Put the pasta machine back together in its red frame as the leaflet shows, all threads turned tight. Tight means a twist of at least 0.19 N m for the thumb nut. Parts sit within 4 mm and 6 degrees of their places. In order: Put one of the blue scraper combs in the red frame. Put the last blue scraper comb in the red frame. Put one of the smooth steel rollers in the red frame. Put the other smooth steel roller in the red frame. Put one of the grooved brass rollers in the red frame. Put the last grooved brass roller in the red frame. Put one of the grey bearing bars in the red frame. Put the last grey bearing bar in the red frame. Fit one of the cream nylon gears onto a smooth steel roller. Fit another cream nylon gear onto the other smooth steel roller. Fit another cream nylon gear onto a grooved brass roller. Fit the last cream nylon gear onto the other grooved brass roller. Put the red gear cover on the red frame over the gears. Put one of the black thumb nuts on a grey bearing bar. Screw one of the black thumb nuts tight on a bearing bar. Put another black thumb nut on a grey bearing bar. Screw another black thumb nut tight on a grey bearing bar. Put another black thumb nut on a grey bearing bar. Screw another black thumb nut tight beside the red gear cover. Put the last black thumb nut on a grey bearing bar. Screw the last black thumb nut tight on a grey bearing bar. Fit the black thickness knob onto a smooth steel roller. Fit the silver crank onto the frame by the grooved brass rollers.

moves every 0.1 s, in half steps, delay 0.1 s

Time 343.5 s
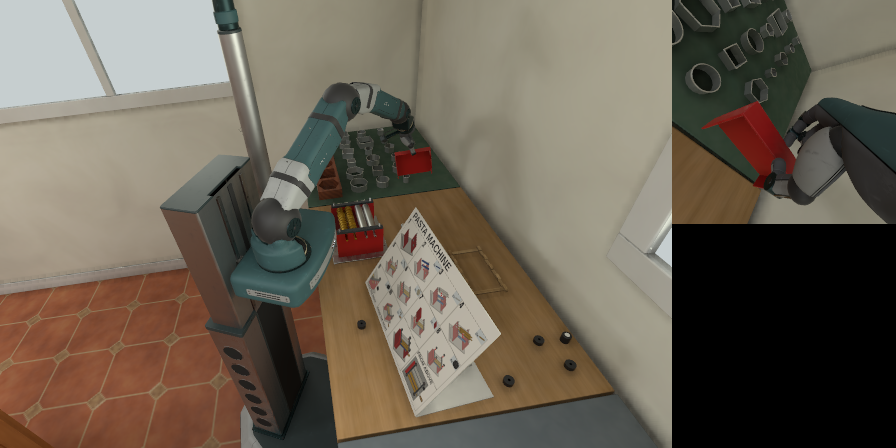C539 R562671565542590489503510599010t518529607i518564608m507545563e496582476

R406524447500494503500
R405524446497492503500
R405522446497492503500
R403524447499492504500
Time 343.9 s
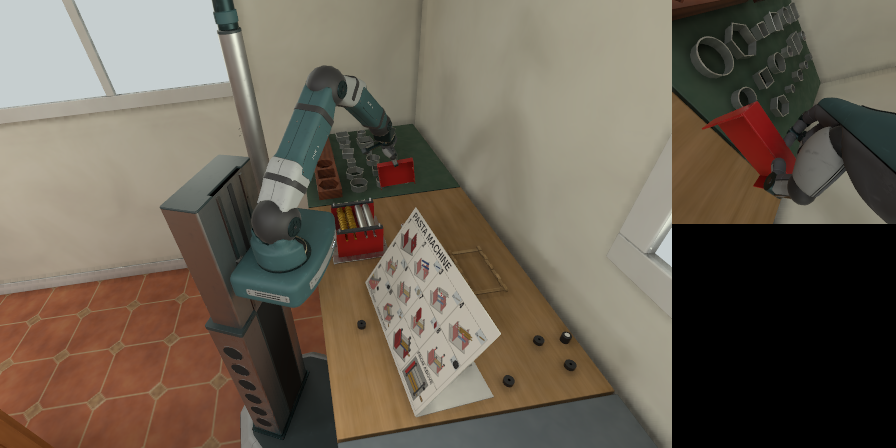C539 R543676554542590491499510599010t518529607i518564608m507545563e488571471

R403524447500492503500
R403524447497490503500
R403524447497490503500
R406524447497490503500
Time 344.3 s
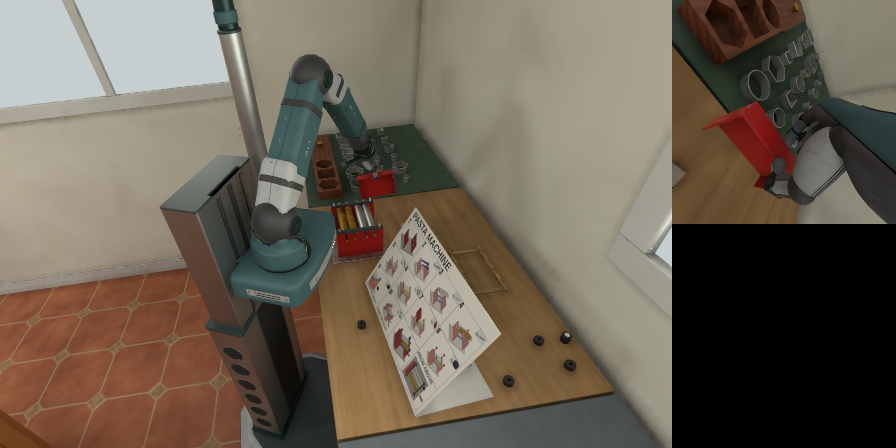C539 R520681542541591494491511599010t518529607i518564608m507545563e478562465

R410522451500490503500
R425518460499490501500
R443514469499492501500
R467506485
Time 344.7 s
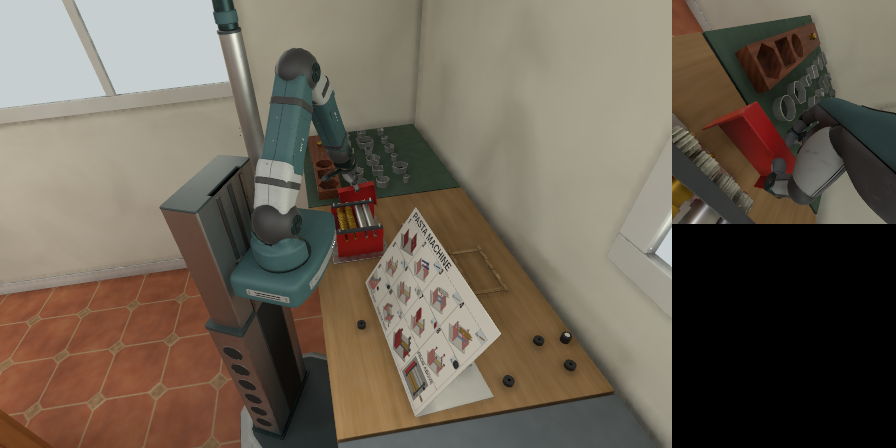C539 R505686533540591496485511598011t518529607i518564608m507545563e474559463

hold
hold
hold
hold
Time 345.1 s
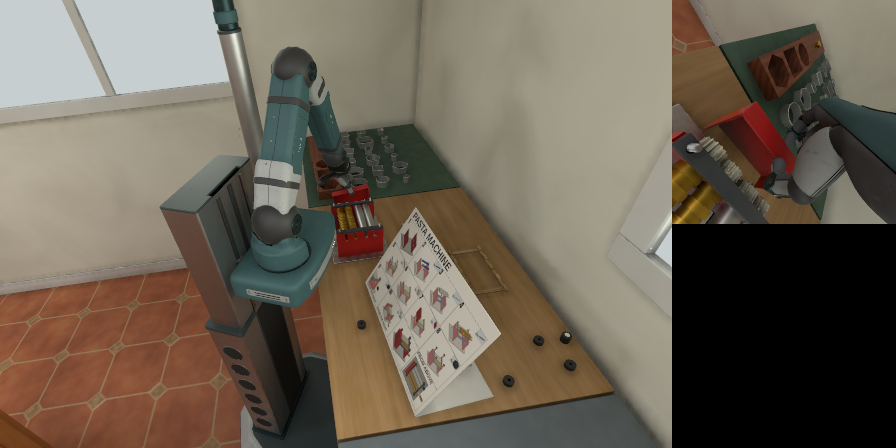C539 R501686531540592497483511598011t518529607i518564608m507545563e472558462

R499480499
R500456500
R500436500
R500426500
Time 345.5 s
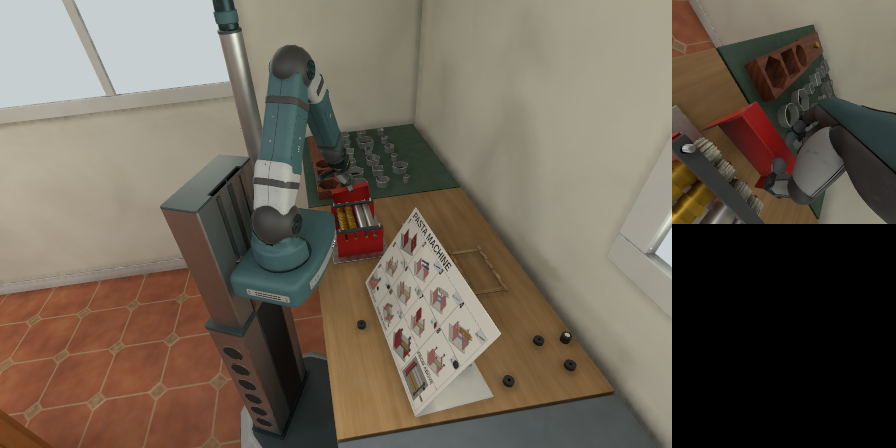C539 R501681531540592497483511598011t518529607i518564608m507545563e470555457

R500420500
R500420500t499506497
R501428499
R501440499
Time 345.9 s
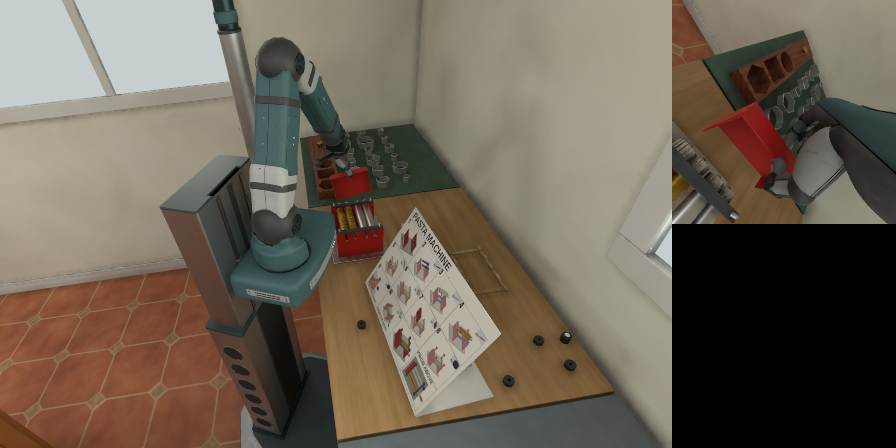C539 R501666531540592497483511598011t518529607i518564608m507545563e467550448

R500464500
hold
hold
hold
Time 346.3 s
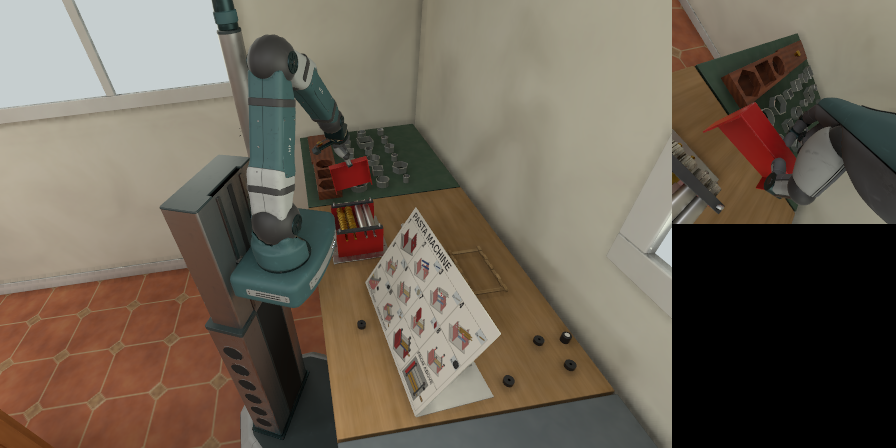C539 R501658531540592496483511598011t517529607i518564608m507545563e465548442

R501498499
R500490500e500492500
R500478500e500478500
R500464500e500464500
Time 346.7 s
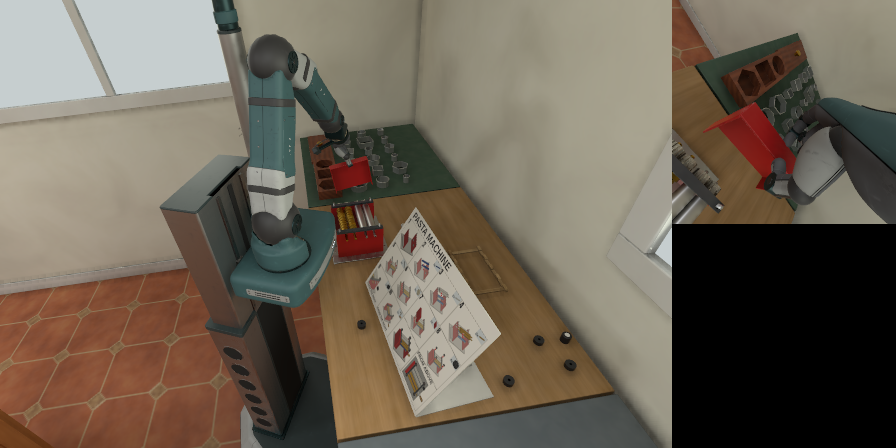C539 R501657531540592496483511598011t517529607i518564608m507545563e465547442

R499452499e499456496
R499444499e497454492
R500450500e499456496
R500456500e500458500
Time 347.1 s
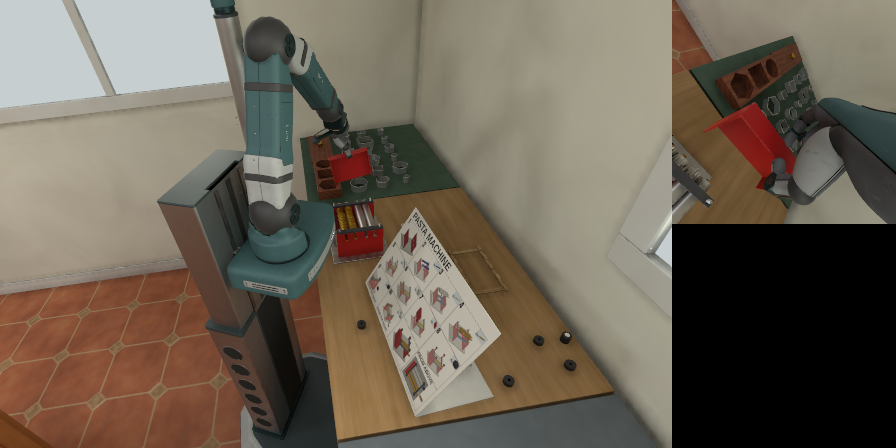C539 R501648531540592497483511598011t517529607i518564608m507545563e464539441

R500460500e501458501
R499458499e500458500
R499456499e500458500
R500456500e500458500
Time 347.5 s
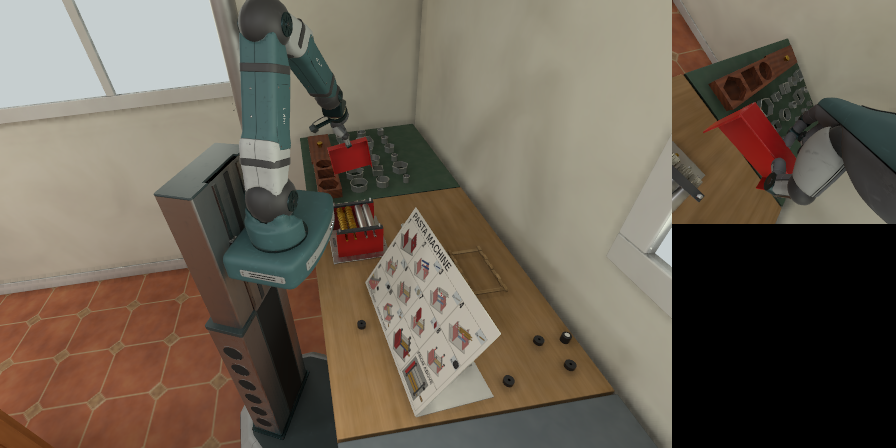C539 R501639531540592496483511598011t517529607i518564608m507545563e464530441

R500458500e500458500
R500462500e501458504
R500474500e503464508
Re503480508
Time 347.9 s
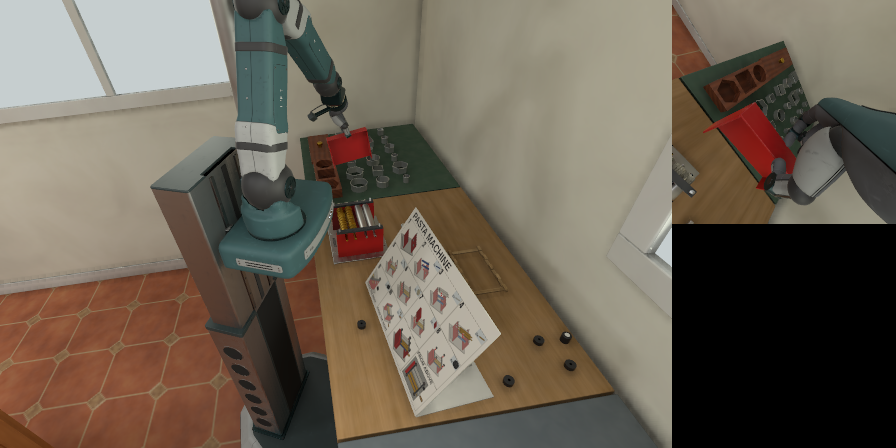C539 R501630531540592496483511598011t517529607i518564608m507545563e464521442

hold
hold
hold
hold
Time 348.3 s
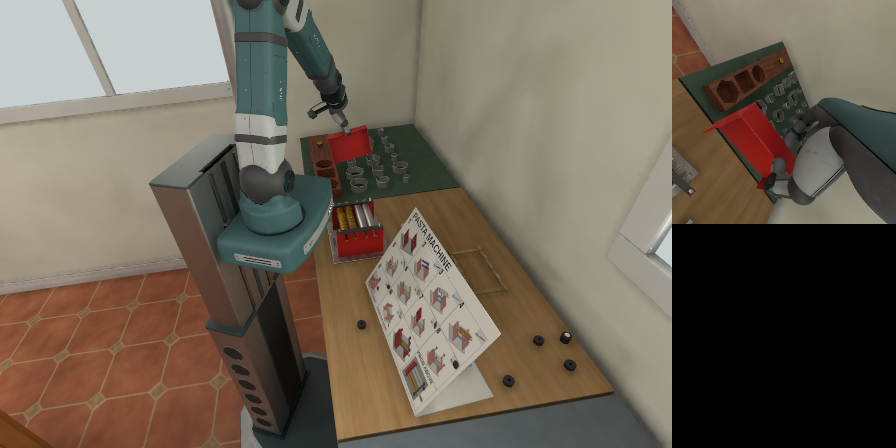C539 R501629531540592496483511598011t517529607i518564608m507545563e465519443

B500500502
B500500512
R499498499 B500500529
B500500546
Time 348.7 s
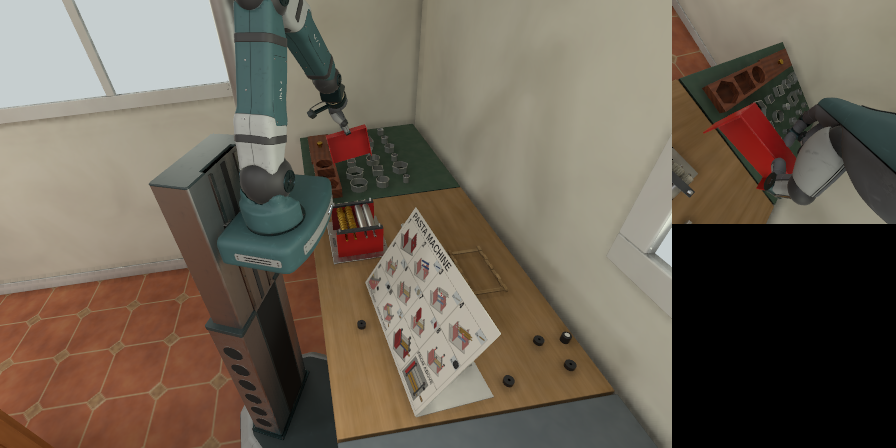C539 R499629532540592497481511597010t517529607i518564608m507545563e464519443

R497498500 B500500558
B500500562
R498498501 B500500558
R500498500500500500500 B500500547
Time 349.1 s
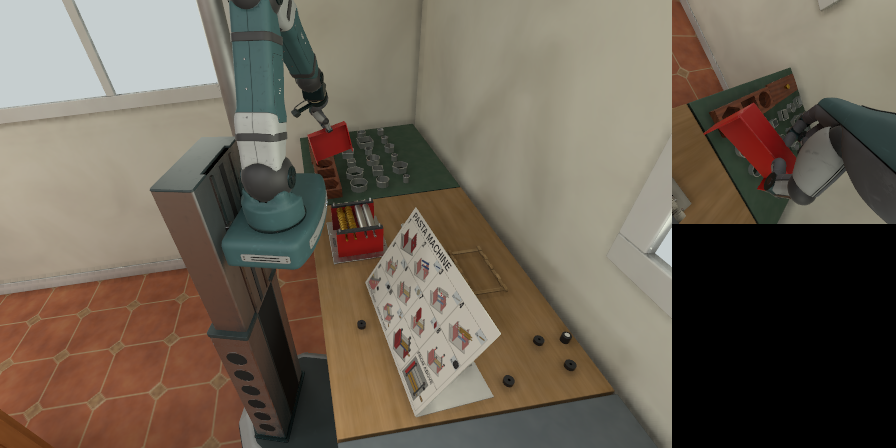C539 R482629539540592503467511594010t517529607i518564608m507545563e461519446

B500500530
B502500515
B510500515
R502500499 B524501530
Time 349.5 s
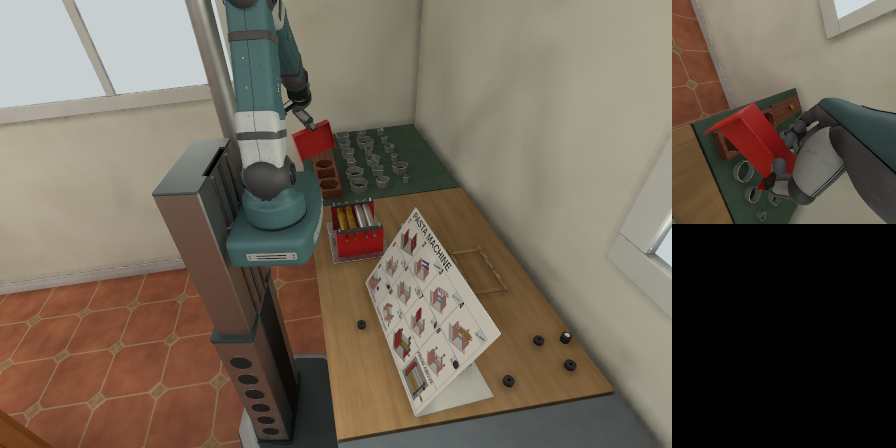C539 R470629543539592507458511590010t517529607i518564608m507545563e459519448

B536501546
B541502551
B538502548
B527501535
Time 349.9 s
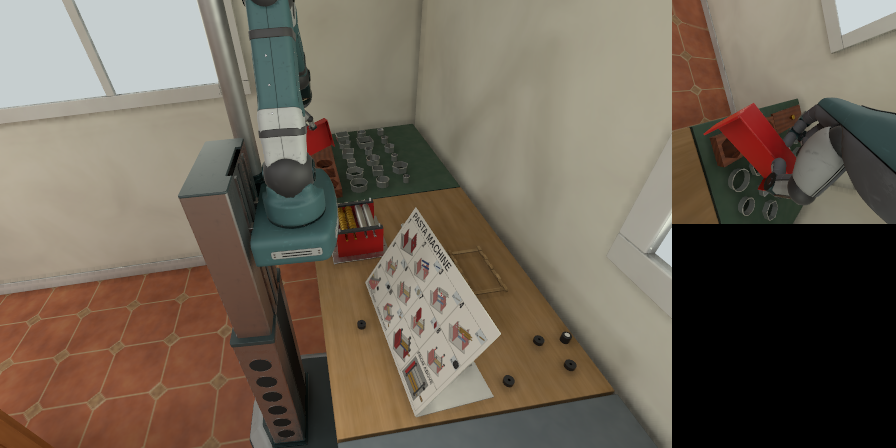C539 R469629546538592512447511584010t517529607i518564608m507545563e469519450

B512500515
R497498497
Ri502489494
hold
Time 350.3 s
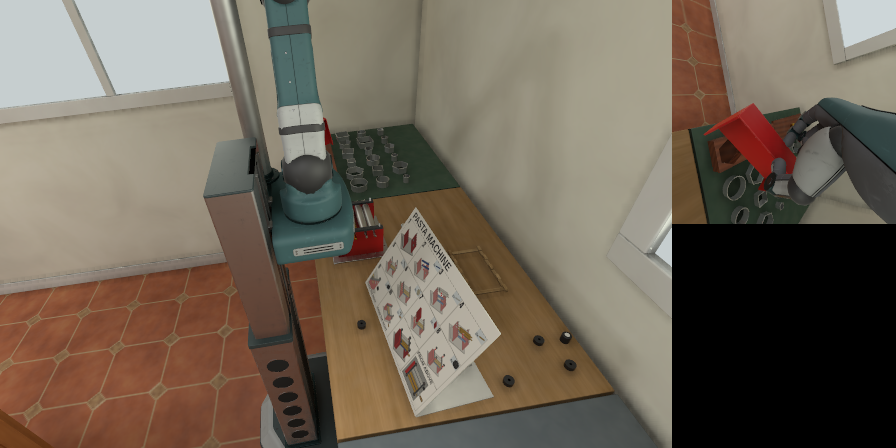C539 R468629547537592514442511581010t517529607i518564608m507545563e474519452

hold
hold
hold
R509516495500504500500 B500500500
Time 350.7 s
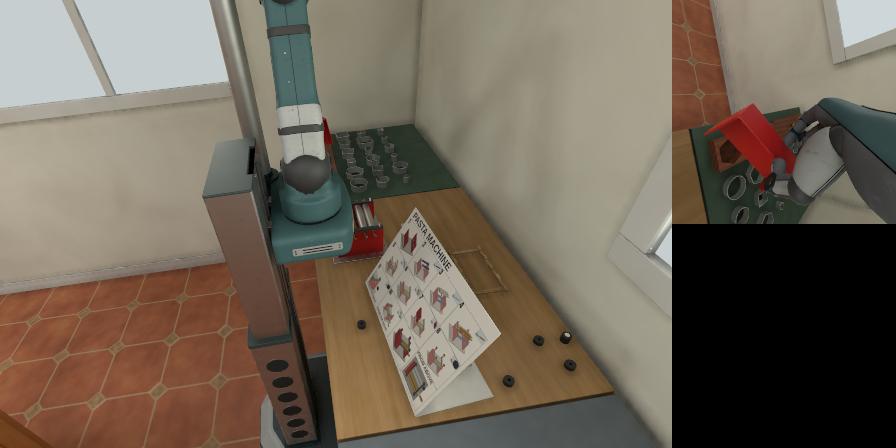C539 R468629547537592514442511581011t517529607i518564608m507545563e474519452

R523536492499508503500
R534558488497512503500
R541572483498516505500
R548582480498520505500
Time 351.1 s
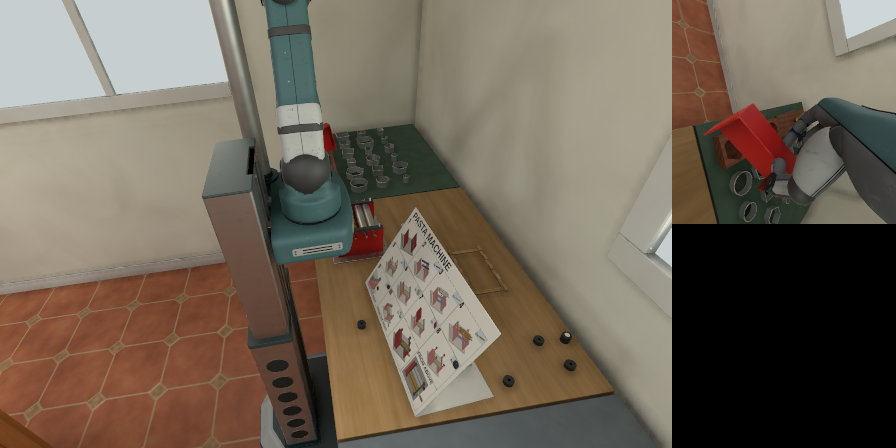C539 R472636545537592511446512584011t517529607i518564608m507545563e474520456

R554588478498520505500
R556592478498520505500
R555594476498520505500
R552592475498520505500
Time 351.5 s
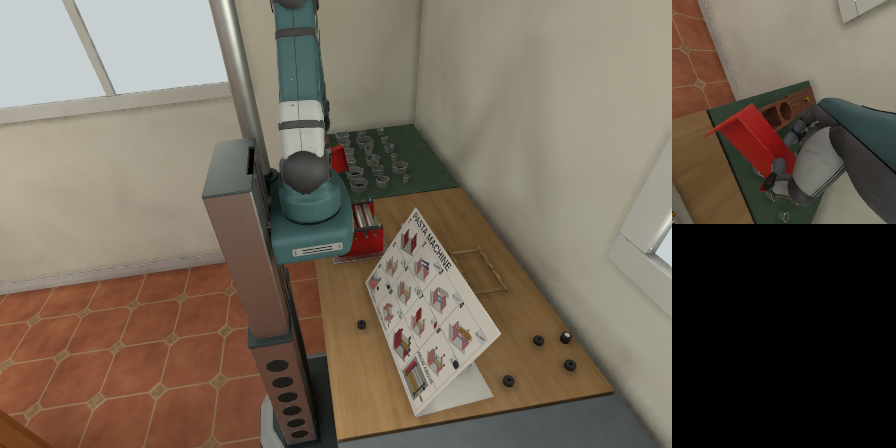C539 R482655541534594504459511590010t517529607i518564608m507545563e478526468

R549592472498522505500
R547590472498520505500
R545584473499520504500
R541570477499516504500
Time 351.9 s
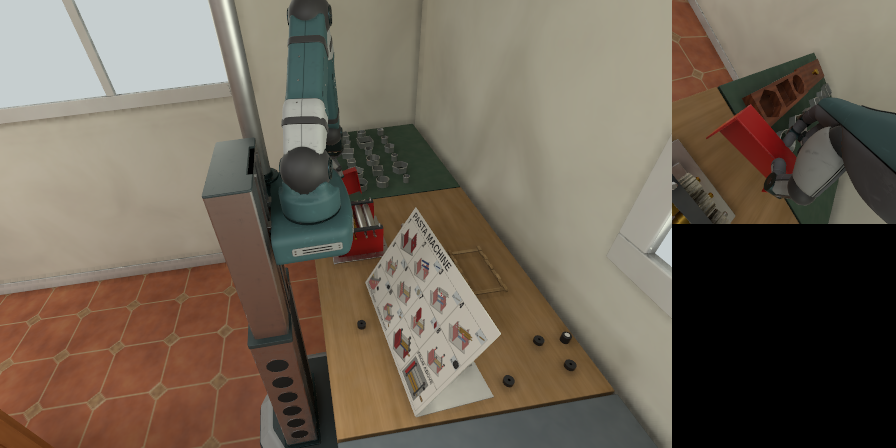C539 R492675535530595497472512595010t517529607i518564608m507545563e484537482

R532554482499512503500
R517530489500506500500
hold
hold
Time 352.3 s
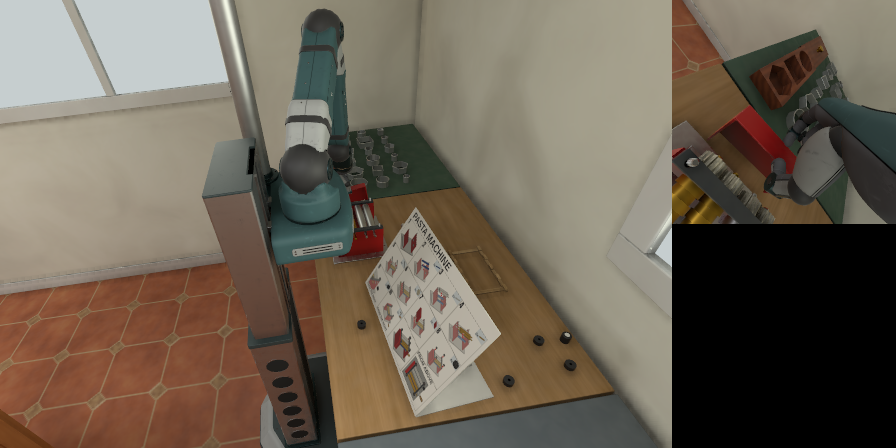C539 R498686532528596493481512597010t517529607i518564608m507545563e489545490

R502498499500500500500
R501498502
R491496512499504504500
R480494522499508509500
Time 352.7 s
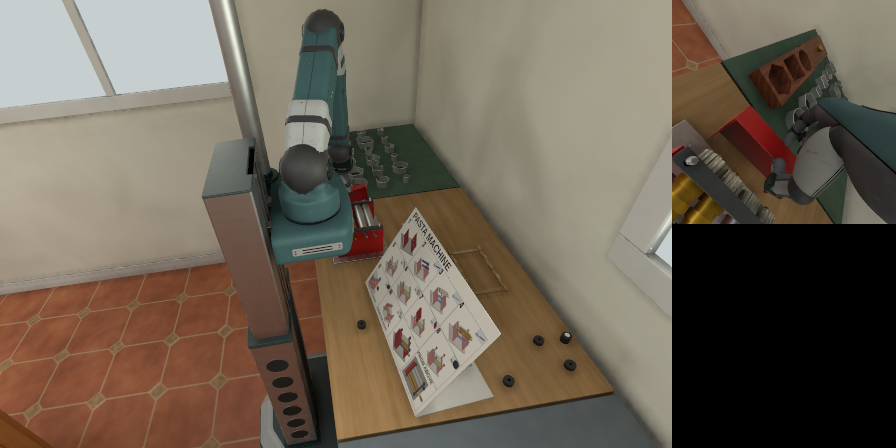C539 R499686532528596494481512598010t517529607i518564608m507545563e489545490

R472490536500512513500
R468488541499516515500
R469490539499514515500
R474492533500512511500
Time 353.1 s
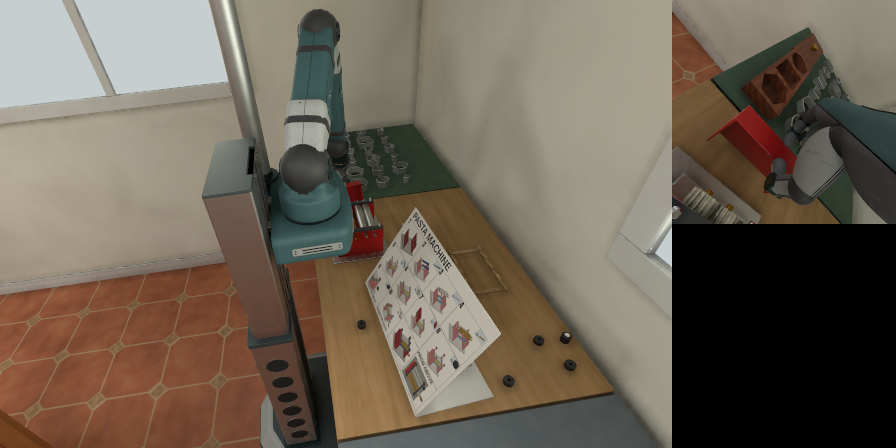C539 R493685538519598491488511599010t517529607i518564608m507545563e486545490

R483494519500506506500
hold
hold
hold
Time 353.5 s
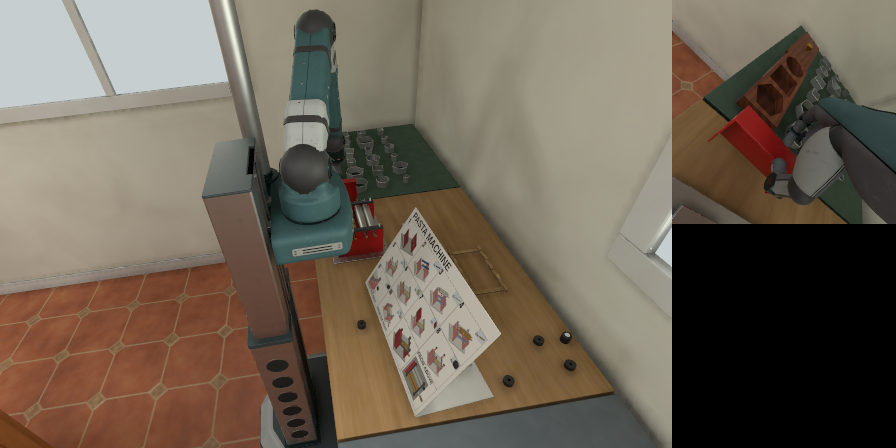C539 R490684543514599490493511599010t517529607i518564608m507545563e484545490

hold
hold
R497500499
hold
hold
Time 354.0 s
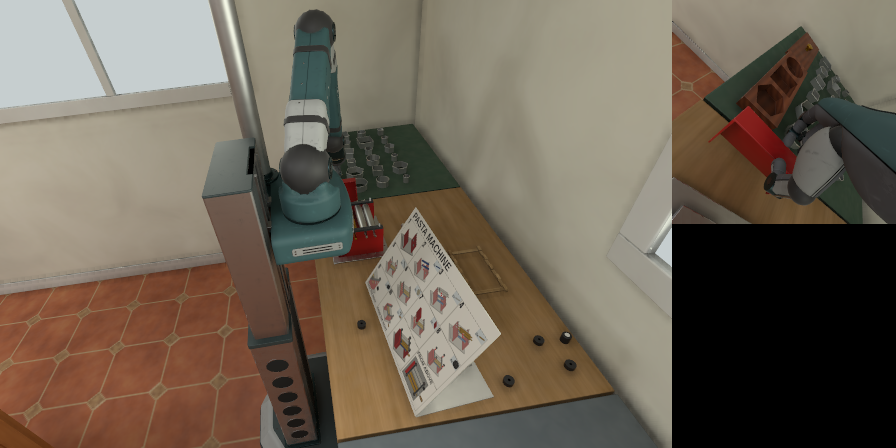C539 R489684542513599490493511599010t517529607i518564608m507545563e484545490

hold
R501504497501506504500
R502508495504510505500
R502512493506512506500
R500512494506510506500
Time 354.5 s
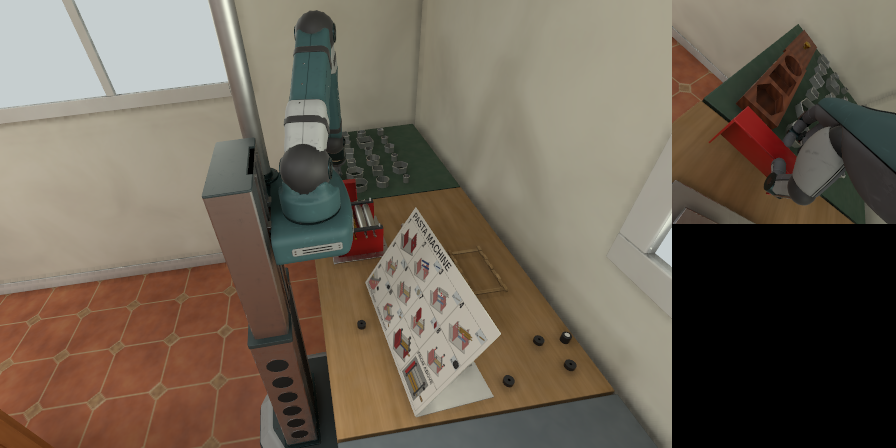C539 R489685542511599490496510599010t517529607i518564608m507545563e485546491

R501512496506508504500
R501512497
R501514497501502502500
R499514498t498503498i501492496
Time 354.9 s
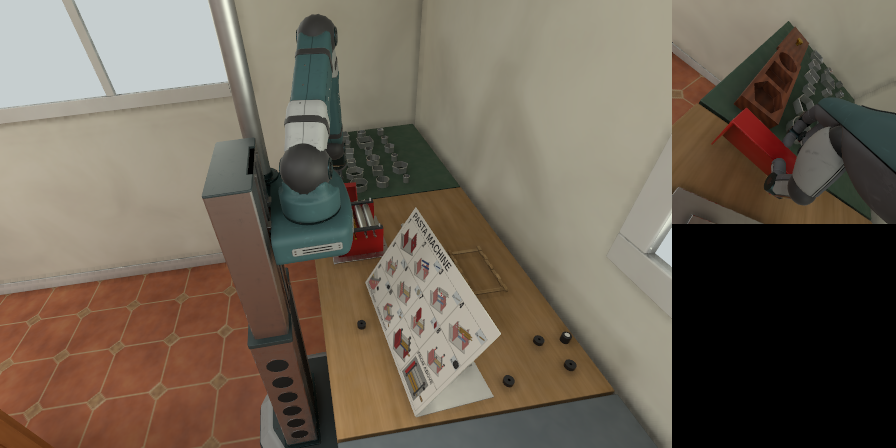C539 R489688541508599494502506600010t517529607i518563608m507545563e485548493

R500516500t499501498i501495497m500500502
R500516500m500499503
Rm500499504
hold
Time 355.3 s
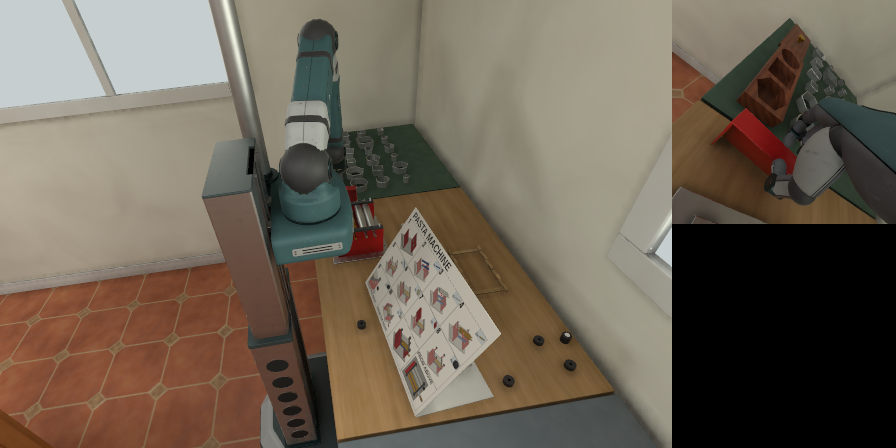C539 R489692541507600493503506600010t517528607i518563608m506544565e486552495

hold
R499500498t499501499i500496498m500500501
Rt500501500i500499500m500500499
Rt500499500i500501500m500500499
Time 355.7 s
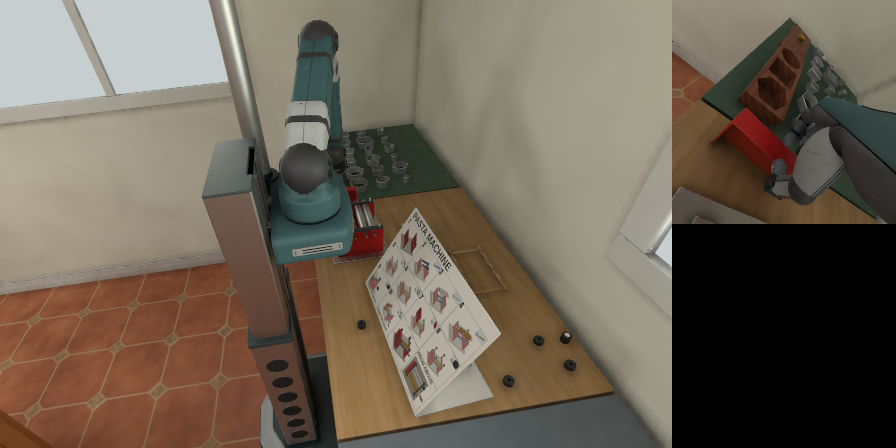C539 R489692541507600493503506600010t517528606i518563608m506544567e486552495

Rt500496501i500503500
Rt500494500i500505500
Rt499496500i499506500m500500501
Rt500499499m500500503
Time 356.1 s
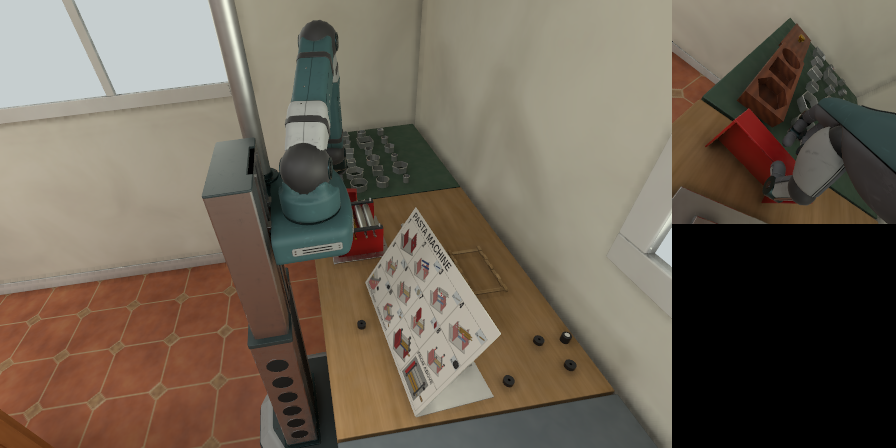C539 R489692541507600494503506600015t517525607i518566608m507544566e486552495

Rm500500504
R500496500m500500505
R500482500m500500504
R502464499m500500503
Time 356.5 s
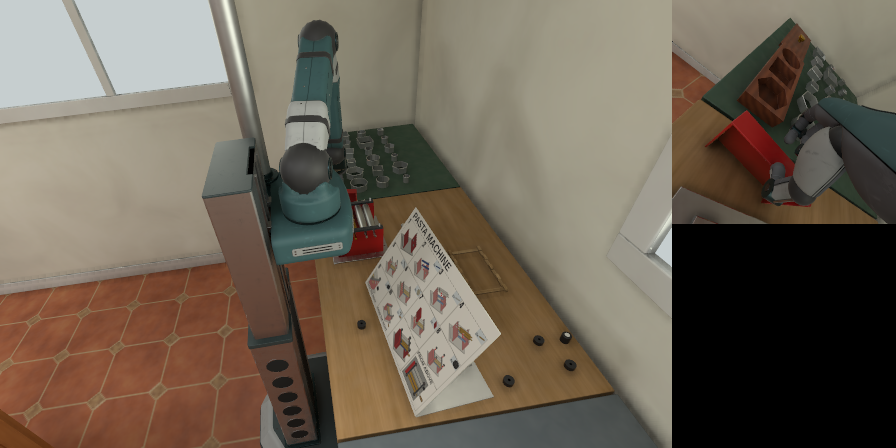C539 R489691541507600493503506600018t517523606i517570608m506544570e486551495

R504442505501498497500m500500502
R507430514501494496500
R513432531500484489500m500500501
R520438550502476482500
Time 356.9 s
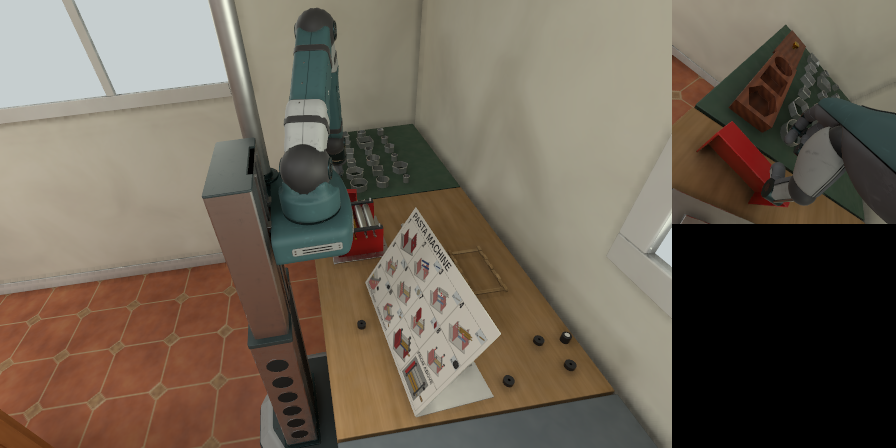C539 R490679543510599494500506600018t517523606i517570608m506544574e485541487

R526442559503474480500
R528442560503474478500
R527442556501474478500
R525442557501474478500
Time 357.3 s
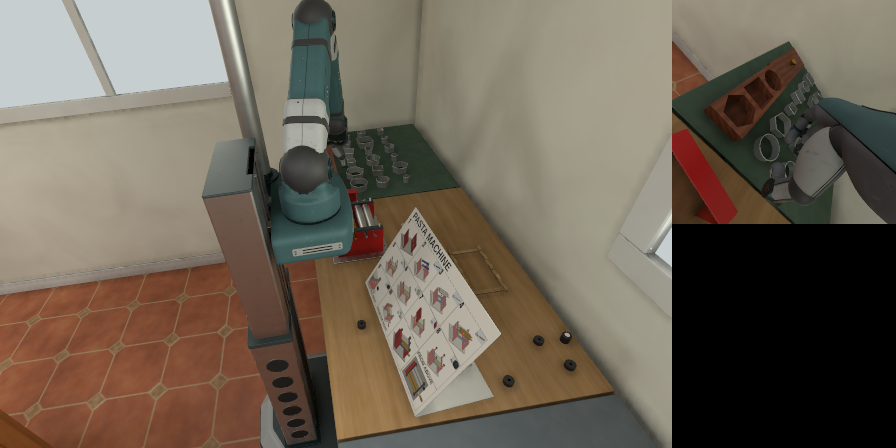C539 R496666555526597500481505598018t517523606i517570608m506544574e485537483

R525444557503474478500
R526446554503474478500
R524452549501478480500
R519460540501482485500
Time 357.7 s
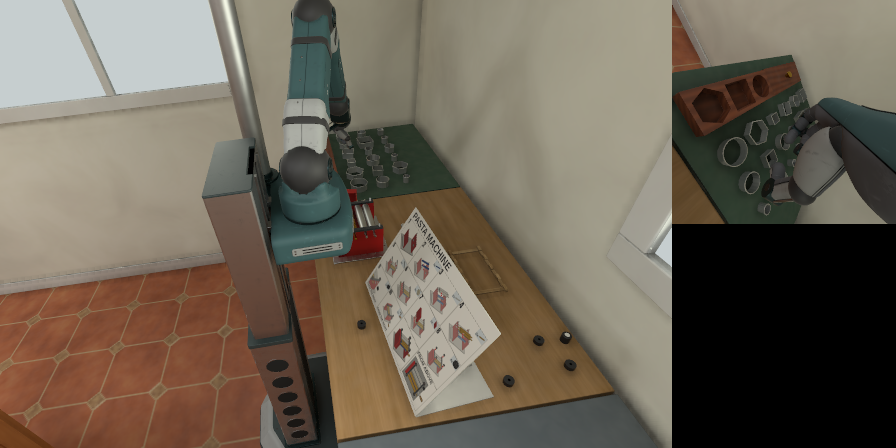C539 R501656566538592506466508594018t517523606i517570608m506544574e485536481

R511476524501490491500
hold
hold
hold
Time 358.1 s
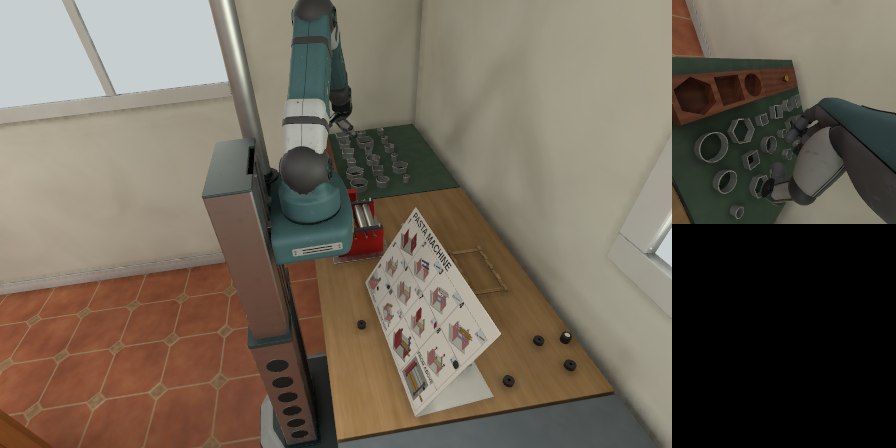C539 R504650572544589510459511590018t517523606i517570608m506544574e485536481

B497500497
B489500490
B478500480
R497498497 B466501469
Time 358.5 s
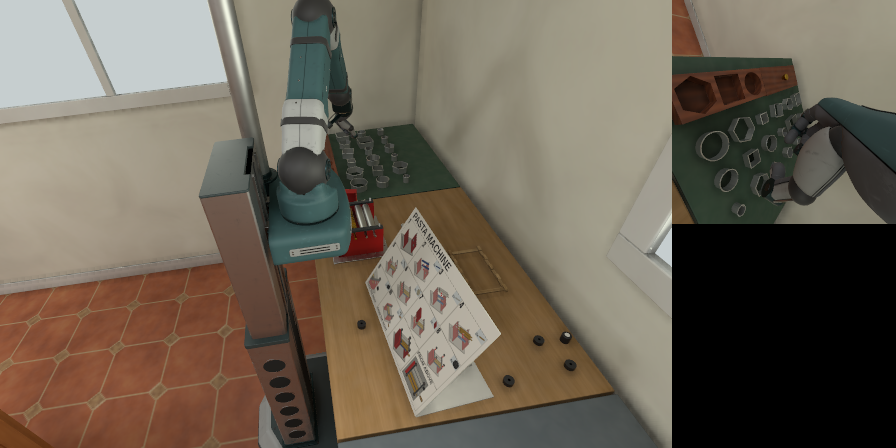C539 R504650571544589509460511591018t517523606i517570608m506544574e484536481

B456502459
R499500498 B447502452
R500500500 B440503448
R500500500 B435503441
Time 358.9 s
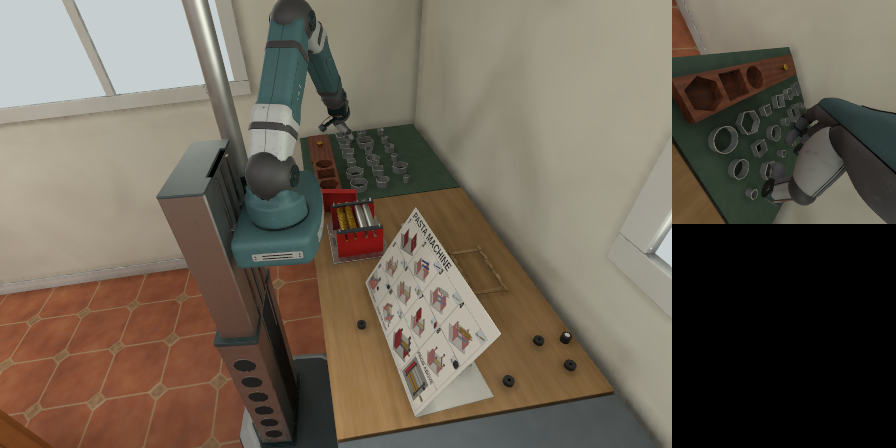C539 R502650562545589503472511595018t517523606i517570608m506544574e473536476

B433504439
B433504440
B435504442
B440503447
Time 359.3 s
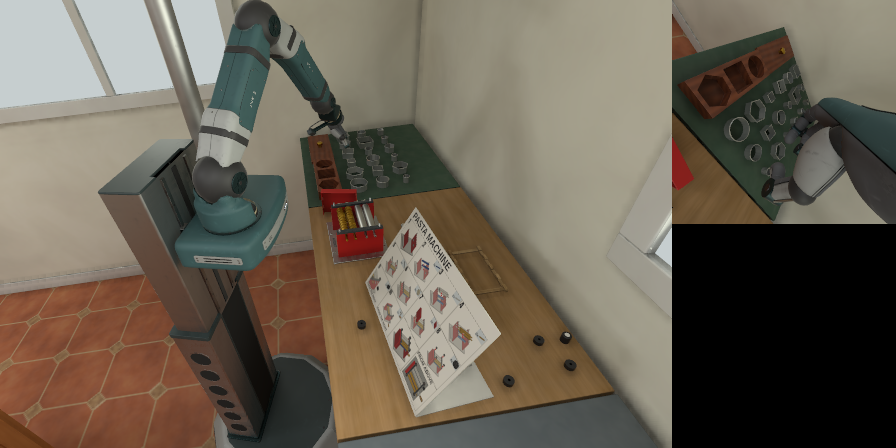C539 R499650551545589495490511599018t517523606i517570608m506544574e455536471

B446503452
B454502460
B465501469
B476501480
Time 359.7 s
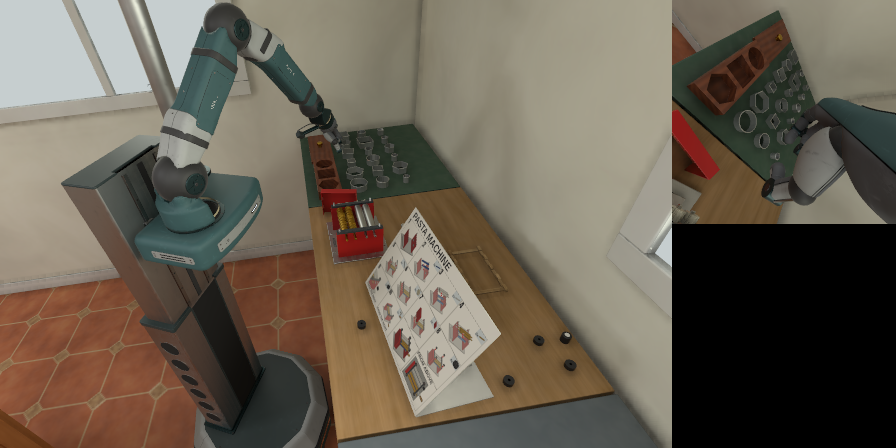C539 R494650544544589489503511599018t517523606i517570608m506544574e439536470

R503502500 B488501489
hold
R500500500
hold
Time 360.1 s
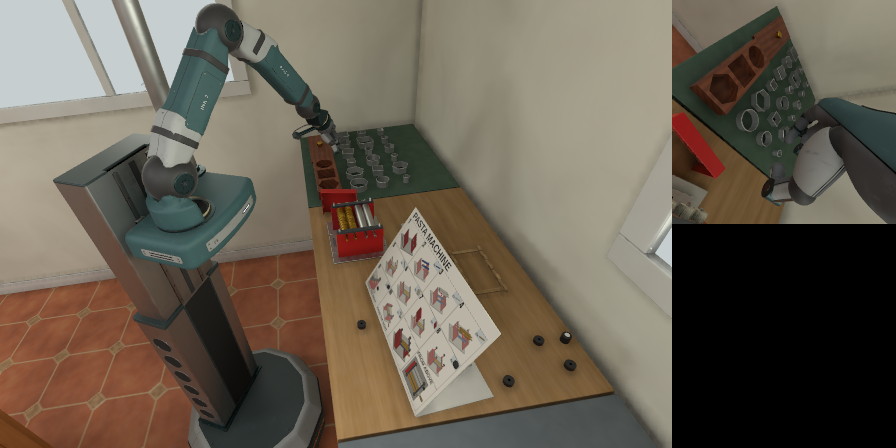C539 R492650542544589488506511599018t517523606i517570608m506544574e434536471

hold
R499500499 B500500500
R501510499e500510500
R501524499e500524500
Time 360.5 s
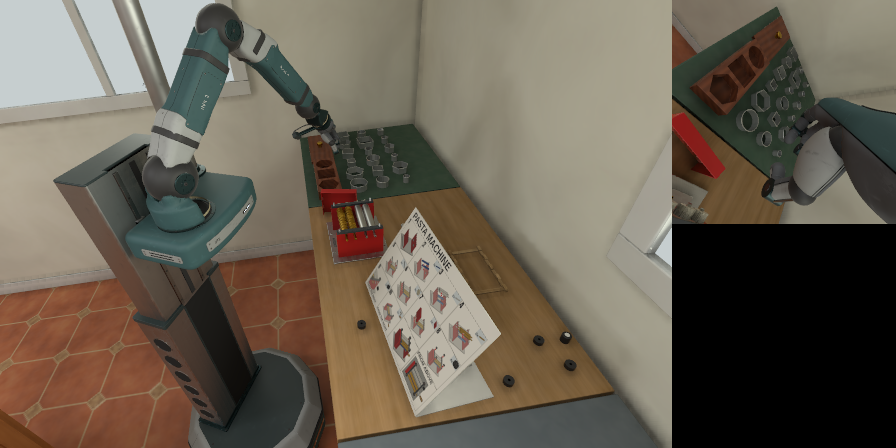C539 R492651542544589488506511599018t517523606i517570608m506544574e434536471

R500538500e500538500
R500548500e503546503
R500552500e503548506
R500546500e503544503
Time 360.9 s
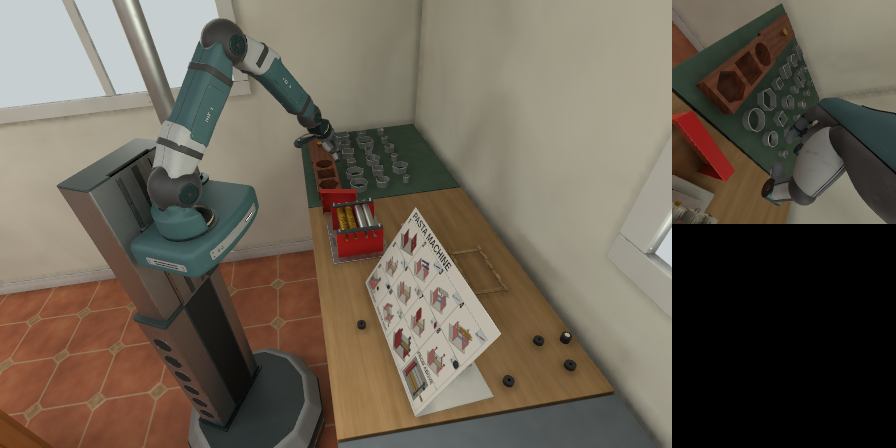C539 R492660542544589488506511599018t517523606i517570608m506544574e434543471

R500540500e500540500
R499540499e500542500
R500540500e499542499
R500542500e500544500
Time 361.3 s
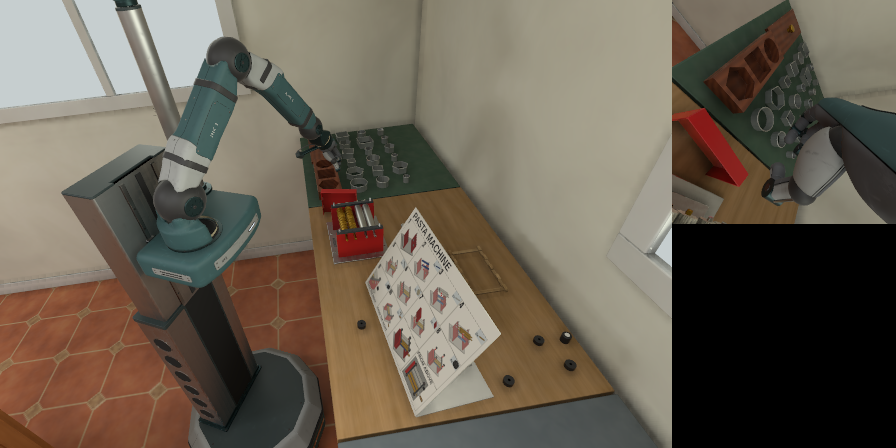C539 R492669542544589488506511599018t517523606i517570608m506544574e434552472

R500542500e500542500
R499540499e500540500
R500538500e499540499
R500528500e495536493
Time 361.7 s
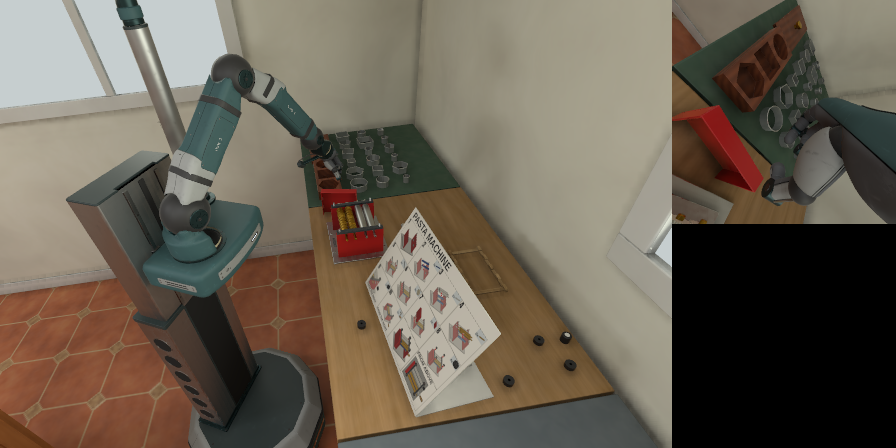C539 R492678542544589488506511599018t517523606i517570608m506544574e434561471

R500514500
hold
hold
hold
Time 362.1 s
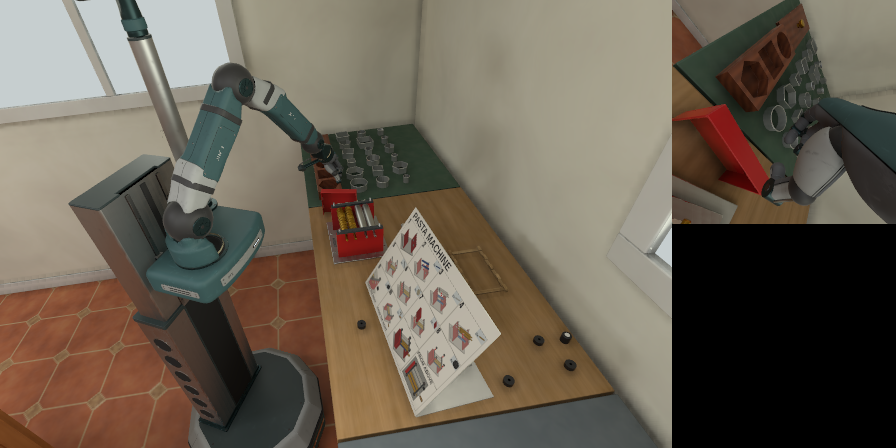C539 R492680542544589488506510599018t517523606i517570608m506544574e434566471

hold
R491502498500498500500t500497500i500503500
R486502498
R487502499500498500500
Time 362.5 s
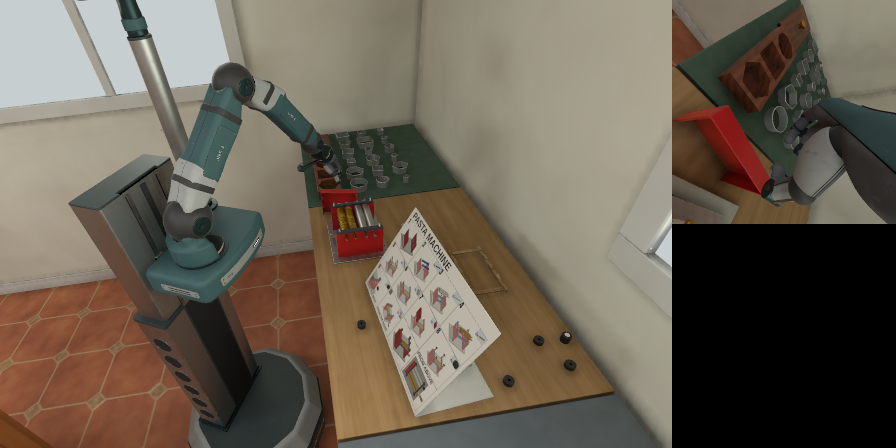C539 R491681542544589488505511599020t517522606i517571608m506544574e434566471

hold
R500500500
hold
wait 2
R500512494502506504500
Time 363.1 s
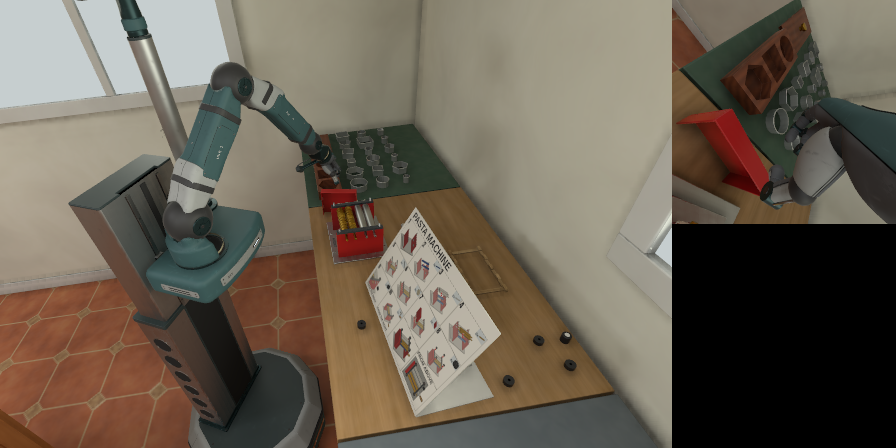C539 R490681542544589488504511599023t517521606i517573608m506544574e433565471

R499526489502510507500
R501538484500512508500
R501540487500510508500
R500534492500508506500
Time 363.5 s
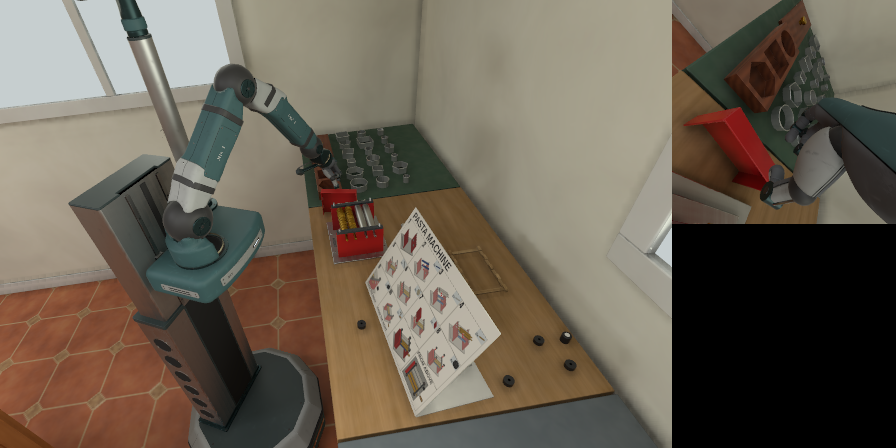C539 R490685540539591487510510599023t517521606i517573608m506544574e435567472

R500526494
R498520496
R498518496
R499510499
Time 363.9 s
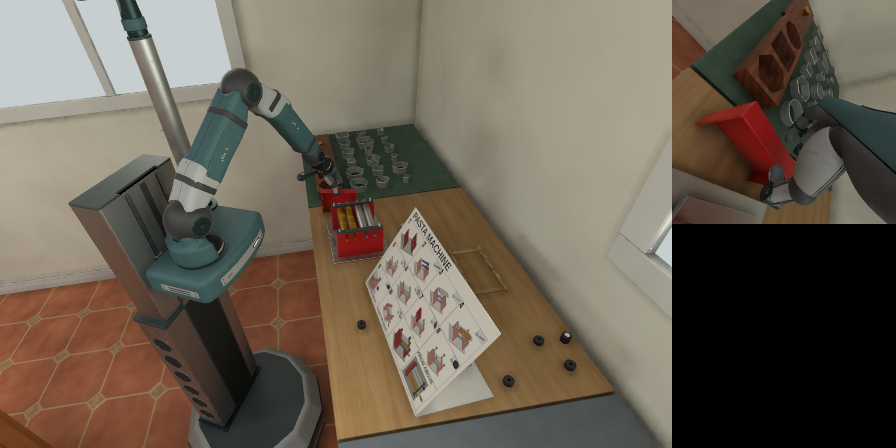C539 R490692539536592485513511599023t517520606i517573608m506544574e437570474

R500504500
hold
hold
Rt500505500i500495500
hold
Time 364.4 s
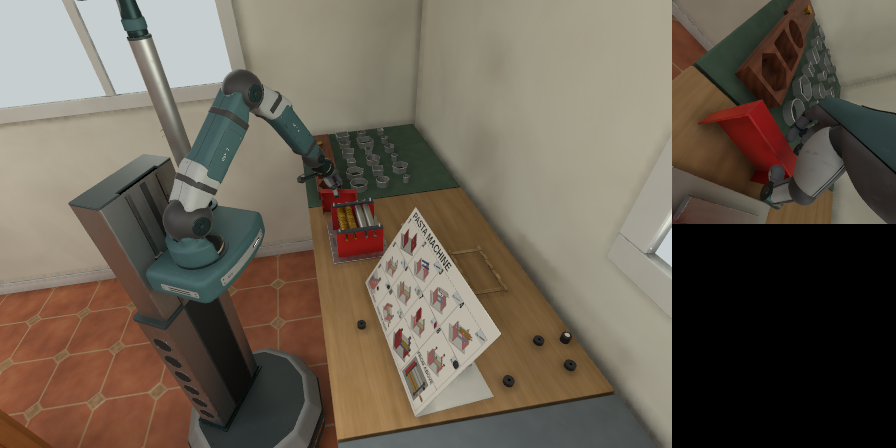C539 R490693539537592485513511599023t517521606i517573608m506544574e437571475

Ri500495500
Rt500502500i500495500
Ri501495500
Rt501502500i501495500
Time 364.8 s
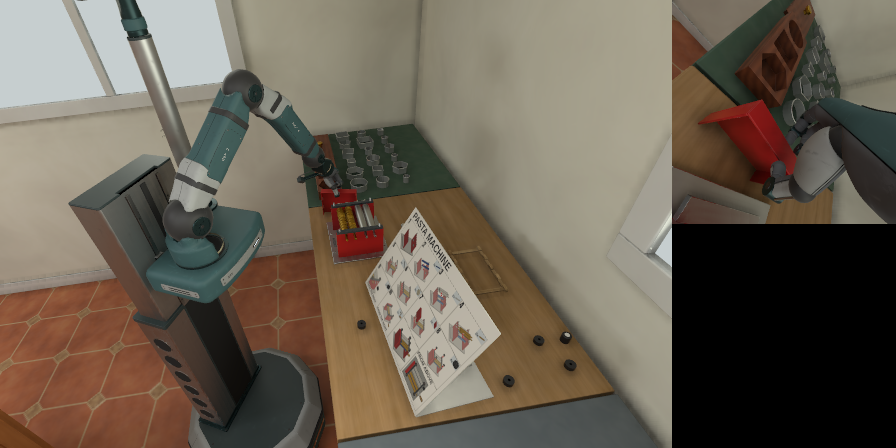C539 R490693539537592485513511599014t517526606i517566608m506544574e437571475

Rt501503500i501495500
Rt500500499i500499499
Rt500503499i500496498m500500499
Rt500506497i501494496m500500497
Rt500507498i501493497
Rt501507498i502491496m500500497
